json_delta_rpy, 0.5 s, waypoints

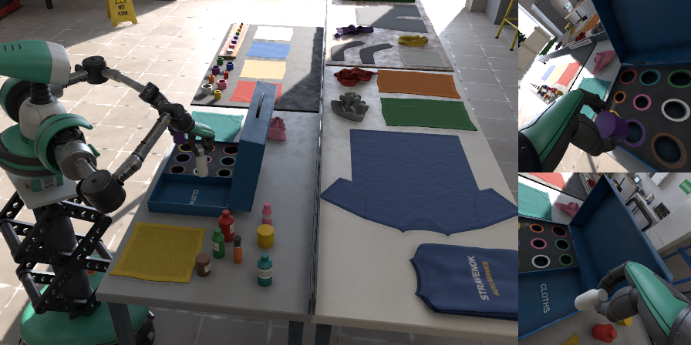R 429 -384 1071, -1 0 -100, 100 -1 -1, 16, tips 15 29 125, 24 62 126, 7 59 125, -10 43 56, -22 42 51. L 518 -59 972, 0 0 -100, -100 -9 0, 44, tips 15 -15 125, 23 -74 126, 6 -75 126, -10 -43 55, -22 -42 51. Base. Camera -283 -1634 2002, 50 64 -58, 79 -61 0

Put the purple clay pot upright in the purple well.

{"right": {"position": {"x": -0.3, "y": 0.4, "z": 0.5}, "grip": 0.00, "thumb": {"thumb_x": 2.7, "thumb_y": 16.9, "thumb_z": -4.9}, "index": {"index_x": -3.5, "index_y": -14.6, "index_z": -5.8}, "middle": {"middle_x": -0.1, "middle_y": -3.4, "middle_z": -1.5}, "ring": {"ring_x": -0.1, "ring_y": 0.2, "ring_z": 0.0}, "little": {"little_x": 0.6, "little_y": -0.4, "little_z": 0.2}}, "left": {"position": {"x": 0.7, "y": -5.9, "z": -57.5}, "rotation": {"roll": 0.1, "pitch": 0.0, "yaw": 0.2}, "grip": 0.31, "thumb": {"thumb_x": 1.9, "thumb_y": -21.2, "thumb_z": -3.1}, "index": {"index_x": -1.7, "index_y": 11.9, "index_z": -2.1}, "middle": {"middle_x": -0.1, "middle_y": 9.2, "middle_z": -2.2}, "ring": {"ring_x": -0.1, "ring_y": -0.2, "ring_z": -0.3}, "little": {"little_x": 0.7, "little_y": 0.8, "little_z": 0.8}}, "base": {"forward": -0.1, "left": -0.1, "turn_left": 0.0}}
